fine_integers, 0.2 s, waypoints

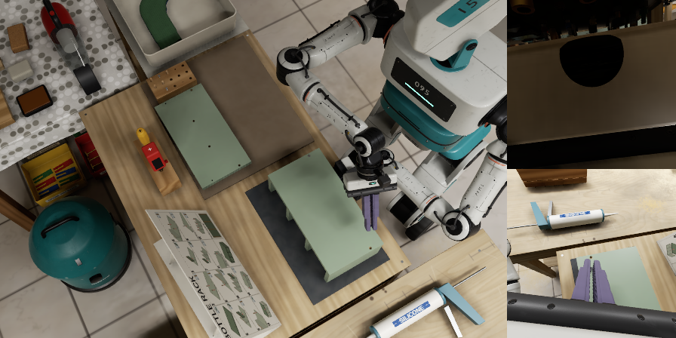R 460 150 193, 31 49 -82, 85 -53 0, 6. L 488 -38 58, 98 -21 0, 21 98 0, 16. Base. Camera 937 314 1628, -22 -32 -92, -75 66 -5
45978,15022,19295,-24024,-13246,-7676,617,48797,-3787,5811,1703,15626,-1657,1576,0,0,0

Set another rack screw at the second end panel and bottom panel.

46848,16456,18696,-24040,-13240,-7676,44,48821,-3742,6009,1697,15592,-1662,0,0,1,0
